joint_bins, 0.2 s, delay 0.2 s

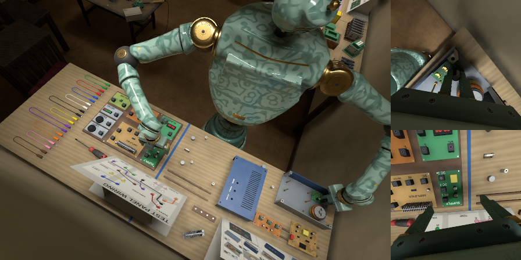R joints 56 62 -75 110 95 -93 75, 394 -313 130, 0 1 -100, 0 100 1, 110. L joints 28 80 -64 87 96 -58 -41, 316 539 44, 1 -1 -100, 90 43 1, 16. Torso joints 399. Base. Camera 691 -104 1034, -45 -7 -89, -33 94 10

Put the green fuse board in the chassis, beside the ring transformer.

128 128 128 128 128 128 128 255 128 128 128 128 127 128 129 66 128 128 128 128
